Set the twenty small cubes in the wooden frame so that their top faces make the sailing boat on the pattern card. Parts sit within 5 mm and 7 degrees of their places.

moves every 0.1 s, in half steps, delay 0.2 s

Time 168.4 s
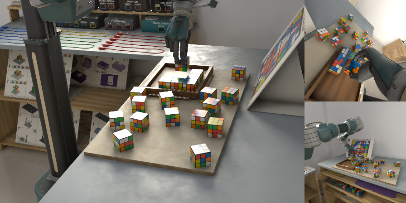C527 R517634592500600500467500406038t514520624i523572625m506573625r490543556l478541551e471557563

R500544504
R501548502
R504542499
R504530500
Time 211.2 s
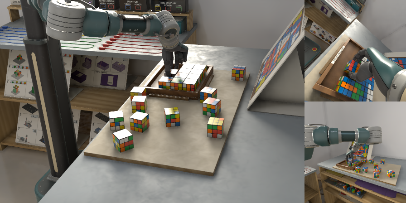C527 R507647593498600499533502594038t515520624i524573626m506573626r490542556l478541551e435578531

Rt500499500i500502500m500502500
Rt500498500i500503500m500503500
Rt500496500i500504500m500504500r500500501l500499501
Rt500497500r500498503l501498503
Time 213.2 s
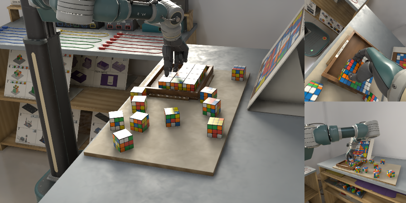C527 R505645588488596473532529590049t515515625i524579626m506578626r490540566l478540559e442569534

Ri500499500
hold
R499492503507500497500m500499499
R499478503521500492500
R502468495533500485500t500499500i500501500m500501500
R510466481539502483500
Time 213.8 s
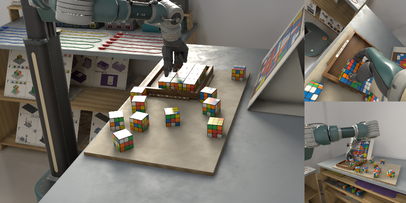C527 R505644588488596475532528591049t515515625i524578626m506578626r490540566l478540559e441570534

R527476464533506485500
R548488447518512491500m500501500
R569498429503516497500e520504507
R583500415498518501500
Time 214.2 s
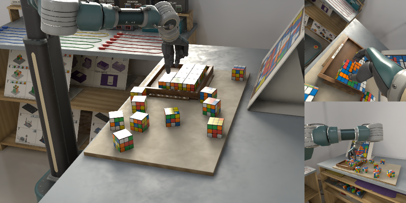C527 R508638585499600498535502594050t515514625i524579626m506579626r490540566l478540559e431575529

R584504412498518501500
R576508419500516500500
R560510434499514498500
R546508452497510499500e533510519
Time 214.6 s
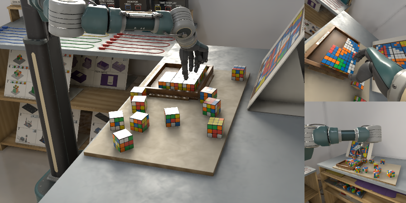C527 R523638569499600500545500589050t515514625i524579626m506580625r490540566l478540559e437577532

R527506470497508499500e527504513
R514500486e516500509
R504500494
hold
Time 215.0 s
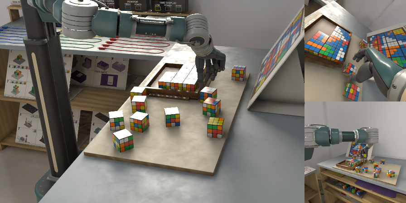C527 R534640557500600500553500585051t515514625i524579626m506580625r490540566l478540559e444579535

hold
hold
hold
hold
R500510504
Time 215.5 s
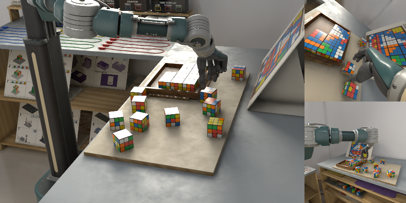C527 R534640557500600500553500585051t515514625i524579626m506580625r490540566l478540559e445579536

R500524506
R500534506
R500534504
R496524501
R496516501t500503500i500497500m500497500
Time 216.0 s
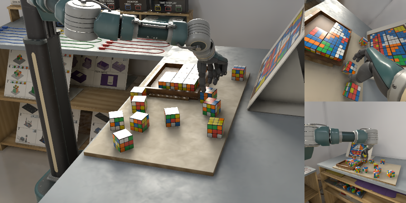C527 R535645557500600500553500585051t515514625i524579626m506580625r490540566l478540559e445581536

Rt500505500i500495500m500495500
R499504503t500505500i500494500m500495500
Rt500505500i500494500m500495500
Rt500501500i500499500m500498500
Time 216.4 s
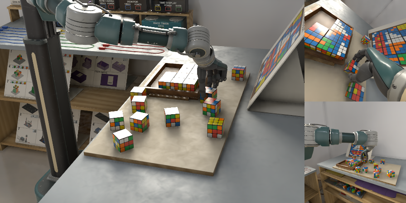C527 R534649557500600500553500585044t515517625i524576626m506576625r490540566l478540559e445583536

Rt500504499i499497499m500498499
Rt500509498i499496499m500497499r500500497l501500498
Rt501512498i499494499m500496499
R499488503m500496499r500500497l501500497
R499472503t501511498i500493499m500494499r500500497
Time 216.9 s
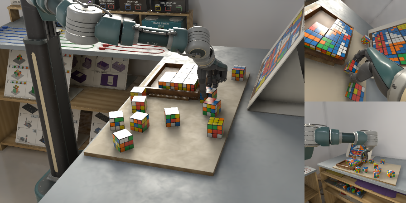C527 R535649557500600500553500585038t515520624i524573625m506574625r490540564l479540558e445583537

R499450503r500500497l501500498e499472496
R499432503r500500497l500500498
R497430508i499493499r500500497l500500498
R492444518
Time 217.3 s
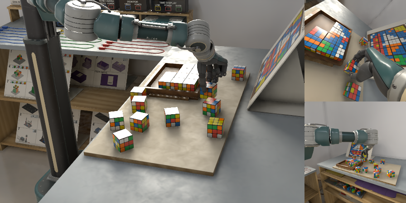C527 R534642557500600500553500585038t515520624i524573625m507573625r490540561l479540556e445581536

R480464538500496500500r500501497l500501498
R466482562500492500500
R453494584500488500500e480490488
R444498601500486500500t501512498r500501499l500501498e480490488
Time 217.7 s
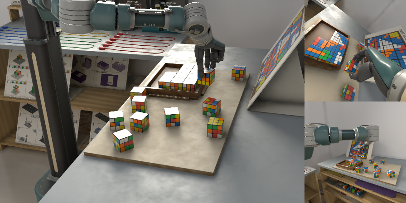C527 R531632564500600500551500586038t515520624i524573626m507573625r490540558l479541553e441575534

R441498608500486500500e485490493
R440500611501486502500e492492497
R442502606503486501500r499501499e497496499
R447506595502488499500e500498500
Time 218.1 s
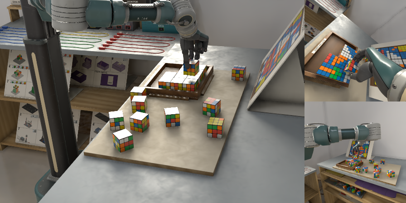C527 R520633584500600499542501591038t515520624i524573626m507573625r490541557l478541551e438572532

R457508578500490500500e505498502
R469506559500492500500e508500503
R479504540e505500502
R487502522
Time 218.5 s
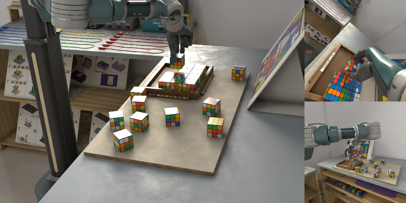C527 R511634599500600500536500593038t515520624i524573626m507573625r490542556l478542551e439571532

R493500509500498500500
hold
hold
hold
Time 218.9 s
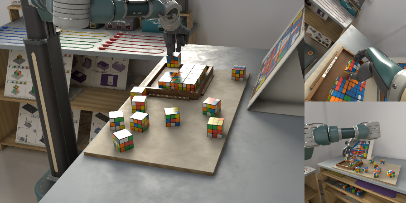C527 R509634603500600500534500594038t515520624i524573626m507573625r490542556l478542551e439571533

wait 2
R498504507
R497512510502502499500
R497530510
R498544505
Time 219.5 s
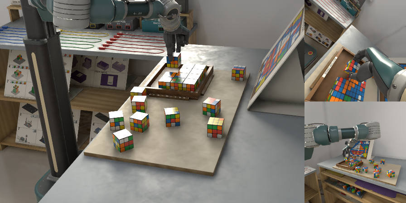C527 R509636604500600500534500594038t515520624i524573626m507573625r490542556l478542551e440572533

R501548502
R504542500
R506530500
R504520500t501509499i499495499m499496499r500501500
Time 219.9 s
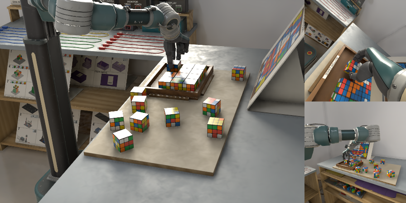C527 R510644604500600501535499594038t515520624i524573626m507573625r490542556l478542551e441577533

Rt500503500i500498500m500499500
Rt500499500i500501500m500501500r500499500
Rt500499500i500502500r500499500
Rt500498500i500502500m500502500
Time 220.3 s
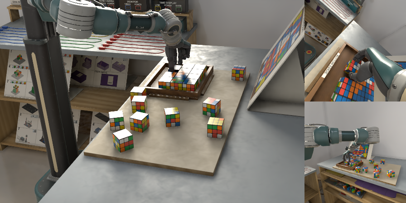C527 R510647603500600501535499594039t515519625i524573626m506573626r490543556l478542551e441578534

R499500503t500498500i500502500m500503500
Rt500496500i500504500m500504500
Rt500498500r500499502l500499501
Rr500499506l501498505
Rr500499505l500499504
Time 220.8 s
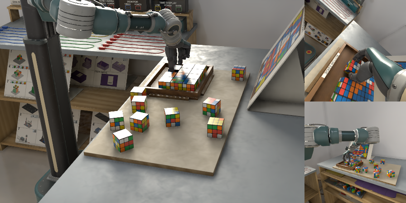C527 R510647603500600501535499594045t515516625i524576626m506577626r490541556l478542551e441578534

R499498503496500501500l501498504e508488503
R500494506483500506500r500500502l500499504
R502488510468500512500r500500502l501499504
R502486512462500512500r500500502l500501503
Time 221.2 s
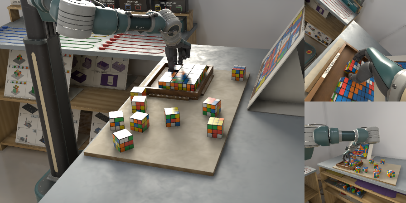C527 R510647603500600500535500594048t515515625i524578626m506578626r490540561l478540555e442577534

R502488506466500511500r500500502l501500501
R496494495479500508500r500500502l500500501
R491498482491500504500r500500502
R489498476
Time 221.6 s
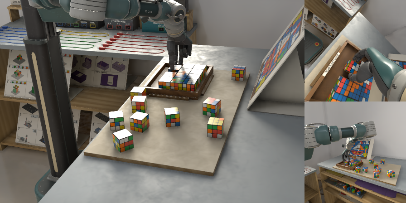C527 R510645604492597478534523591048t515515625i524578626m506578626r490540564l478539559e451568540

R490498478
R493498488
R495500493
hold
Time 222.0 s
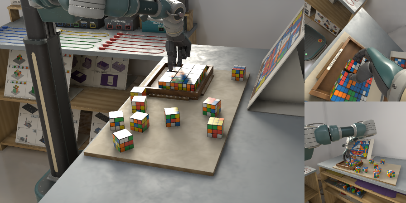C527 R509645599491596474534527590048t515515625i524578626m506579626r490540566l478539560e450567539

hold
hold
R499486503515500494500e477506485
R500472500528500489500t500498500i500501500m500501500e452516469
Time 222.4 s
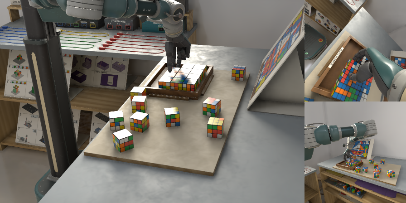C527 R508645598491596474534527590048t515515625i524578626m506579626r490540566l478539560e449568538

R501464485537506486500e434524461
R505470468534514487500
R514482441522526491500
R522494419509538495500
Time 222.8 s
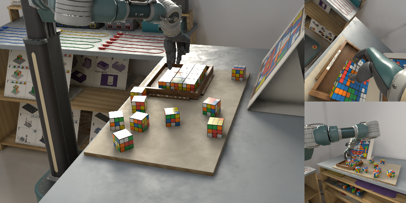C527 R509639596498600496539504592051t515514625i524579626m506579626r490540566l478539560e437571532

R528500399502550499500
R531500385498558501500e458492486
R534498376498560501500e466488489
R534498376497560499500
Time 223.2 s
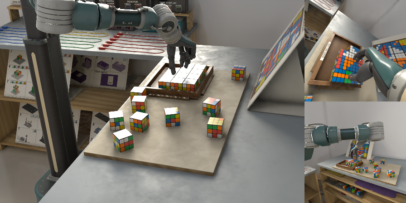C527 R514638577500600501566500575051t515514625i524579626m506579626r490540566l478539560e427572528

R534498376497562499500
R532500376497562499500
R534498376497560499500e500494500
R535500378497560499500e510492503
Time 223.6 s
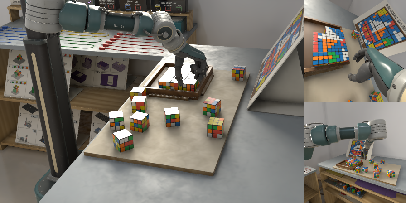C527 R521638554500600500589500546051t515514625i524579626m506579626r490540566l478539560e423571527

R535498379497560499500e519490505
R533500380497560499500e524494508
R531504390497554499500e534496511
R526508405498548501500
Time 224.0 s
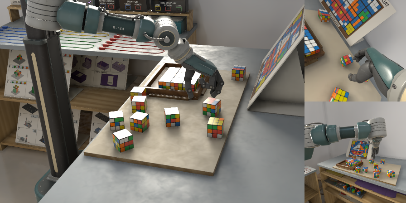C527 R528638529500600501600500506051t515514625i524579626m506579626r490540566l478539560e424569527

R520508428498536501500
R513506450497526499500
R509504473497516499500
R504500488
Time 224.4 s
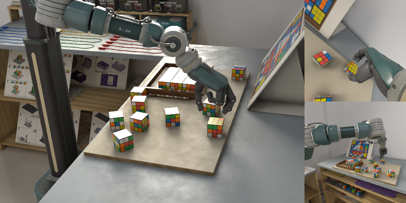C527 R533640510500600501597501475051t515514625i524579626m506579626r490540566l478539560e430569529

hold
hold
hold
hold
hold
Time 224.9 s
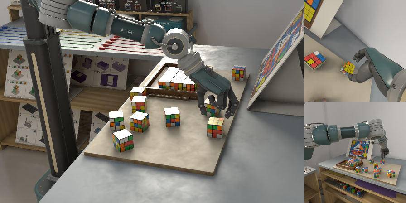C527 R533641507500600500596500470051t515514625i524579626m506579626r490540566l478539560e432569530

R500496504
hold
hold
R498498505
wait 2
R497512503
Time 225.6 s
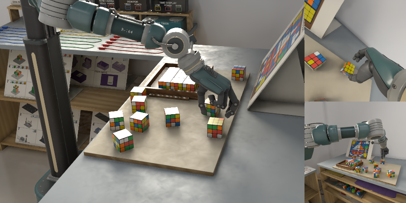C527 R534640508500600500596500471051t515514625i524579626m506579626r490540566l478539560e432569530

R498526505
R498536505
R498534505
R497524503
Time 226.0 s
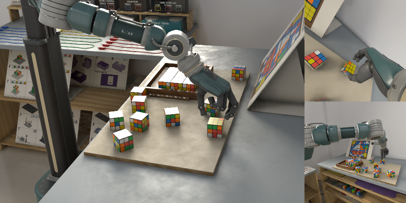C527 R533643508500600500596500470051t515514625i524579626m506579626r490540566l478539560e433570530

R497514503t500503500i500497500m500497500
R497506503t500506500i500495500m500495500
Ri500495500m500495500
R499500503t500505500i500494500m500494500
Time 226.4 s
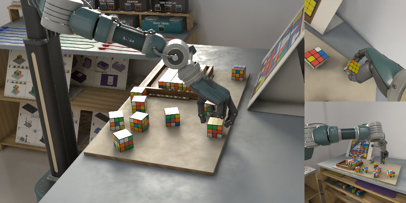C527 R533649508500600500596500470048t515515625i524578626m506578626r490540566l478539560e434573530

R499500503t500505500
Rt501503499i500498499m500498499
Rt501508498i499497499m500498498r500500498l501501498
Rt501512498i499495499m500496498r500500497
Rt501511498l501501497
R497494503t501511498i500494499m500495499r500500497
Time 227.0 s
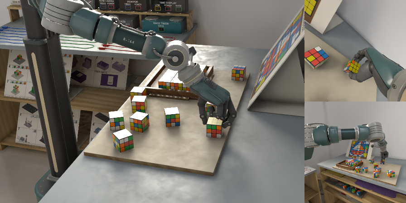C527 R533649508500600500596500470039t515520624i524573625m507573625r490540565l479539559e434573530

R499480503r500500497l500500498
R499462503500502500500m499494499l500500498
R500438504i499494499r500500497l500500498e493474498
R498428505500500500500e495470498
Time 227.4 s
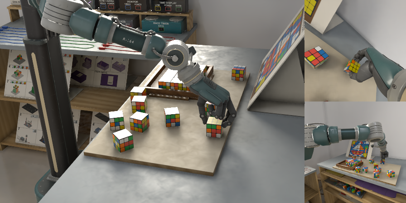C527 R533647508500600500596500470038t515520624i524573625m507573625r490540561l479540556e433572530

R500432511500492500500t500511498m500495499r500501497l500501498e493478498
R500450523500482500500e493488498
R499472543500466500500
R498490563501450502500r500501498l500501498
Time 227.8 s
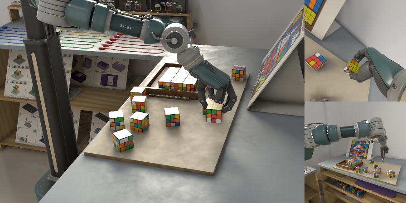C527 R533634509500600500596500473038t515520624i524573625m506573625r490541558l478540553e431567529

R499500582501434502500
R502500589502424499500
R502500595502420499500r499502499
R500500596503420501500e532526511
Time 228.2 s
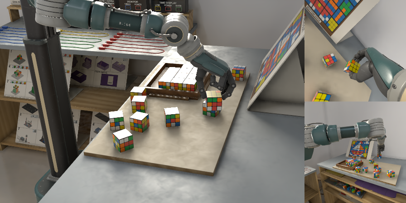C527 R533632522500600500599501510038t514520624i524573625m506573625r490542556l478542551e430571529

R500500596501420502500e546518519
R500498596500420500500e554514522
R500498596502420499500
R500498596503420501500
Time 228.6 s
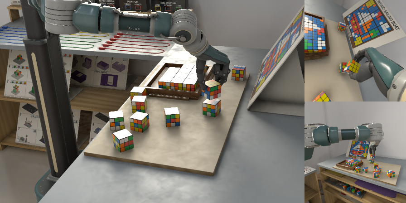C527 R534633538500600500583500556038t514520624i524573625m506573625r490543556l478542551e435574531

R500500594501420502500
R500498594500422500500
R500498594500422500500e576504554
R500498594501420502500e576500565
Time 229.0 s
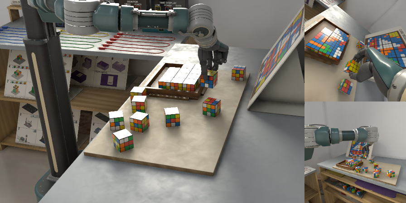C527 R534632557500600500541500591038t514520624i524573625m506573625r490543556l478542551e447577537

R502498595501420502500e582500576
R500500596501420502500
R500498594500422500500
R500498594500422500500
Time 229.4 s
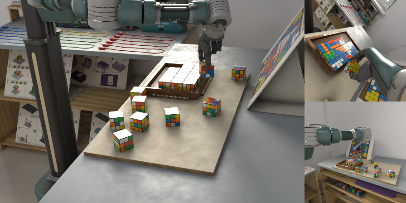C527 R535633575500600500487500599038t514520624i524573625m506573625r490543556l478542551e462577549

R500500594500422500500
R500504594500422500500e562496605
R499506586498428501500
R500504573498438501500
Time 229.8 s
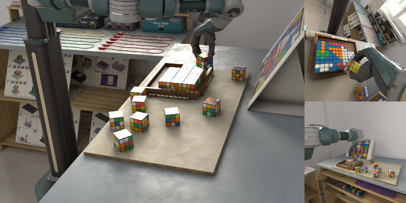C527 R535633596500600501432500573038t514520624i524573625m506573625r490543556l478542551e478578571

R498504556500452500500
R499504541500466500500
R499502524500480500500
R498500511
